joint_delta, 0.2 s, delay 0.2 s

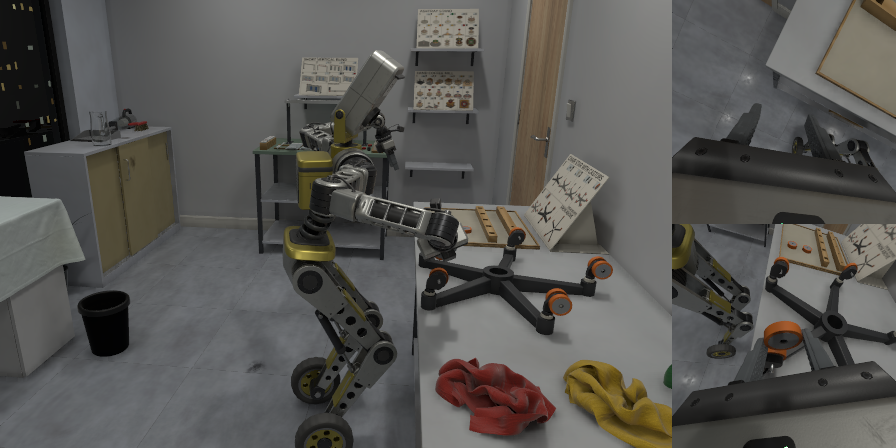R joints 81 118 -89 86 -30 96 -131, 219 -503 159, 29 78 -55, 92 -6 39, 49. L joints 84 111 -67 121 -83 82 12, 316 468 182, 37 0 -93, 0 -100 0, 62. Torso joints 315. Base. Camera -201 -1703 634, 12 94 -31, 99 -12 0

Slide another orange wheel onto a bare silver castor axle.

R495423335297562526413490 B500500500
